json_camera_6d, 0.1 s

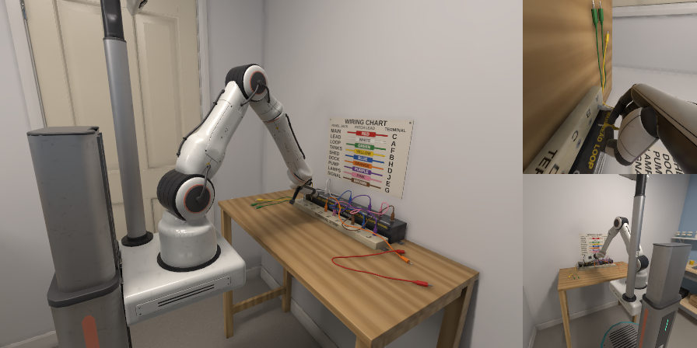R 252 102 1240, 70 46 55, -51 -22 83, 0, tips 25 52 155, 26 79 157, 9 64 89, -14 61 79, -31 60 72. Base. Camera 472, 1 -97 -24
{"arm": {"position": [0.252, 0.102, 1.240], "rotation": [-0.504, 0.860, -0.081, -0.510, -0.221, 0.831], "gripper": 0.000, "thumb": [0.025, 0.052, 0.155], "index": [0.026, 0.079, 0.157], "middle": [0.009, 0.064, 0.089], "ring": [-0.014, 0.061, 0.079], "little": [-0.031, 0.060, 0.072]}, "base": [0.000, 0.000, 0.000]}

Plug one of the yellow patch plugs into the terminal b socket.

{"arm": {"position": [0.251, 0.106, 1.243], "rotation": [-0.505, 0.859, -0.081, -0.511, -0.221, 0.831], "gripper": 0.000, "thumb": [0.025, 0.056, 0.153], "index": [0.027, 0.075, 0.155], "middle": [0.009, 0.064, 0.090], "ring": [-0.014, 0.061, 0.080], "little": [-0.030, 0.059, 0.073]}, "base": [0.000, 0.000, 0.000]}
